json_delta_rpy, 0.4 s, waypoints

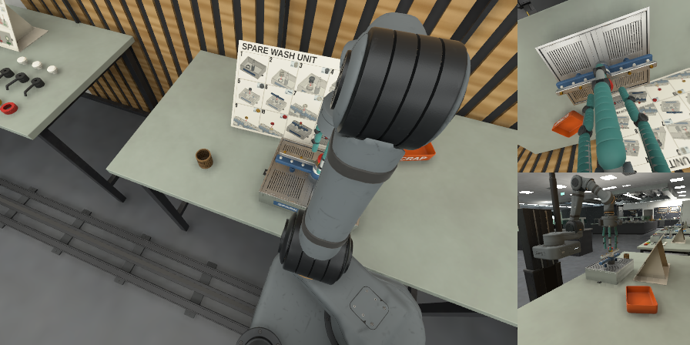R 412 154 1008, 1 0 -100, -43 90 0, 67. Base. Camera 2 192 1579, 46 17 -87, 35 -94 0

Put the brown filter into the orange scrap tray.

{"arm": {"position": {"x": -0.6, "y": 4.5, "z": 20.4}, "rotation": {"roll": 0.0, "pitch": 0.0, "yaw": 1.0}, "grip": 0.53}, "base": {"forward": 0.0, "left": -0.1, "turn_left": 0.0}}
